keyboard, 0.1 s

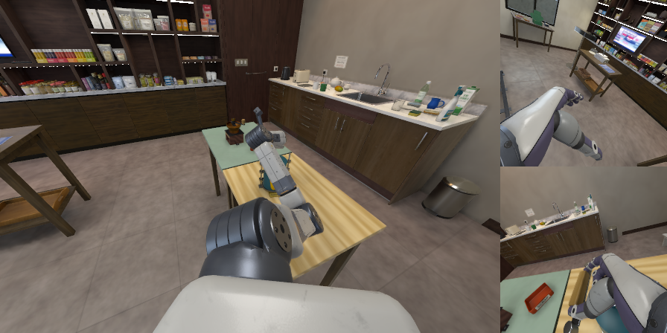R 106 359 730, -11 58 80, 98 -4 17, 51, tips 15 2 124, 15 91 125, 6 45 63, -10 43 56, -22 42 50. L -563 181 -131, -3 50 87, 100 -4 5, 96, tips 15 12 123, 21 -106 124, 4 -106 125, -13 -107 122, -28 -104 102. Base. Head -85 35. Camera 608, 0 58 81, 100 0 0

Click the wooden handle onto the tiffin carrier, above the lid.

R> d3 f3 s11 i3 e1 j1 x16
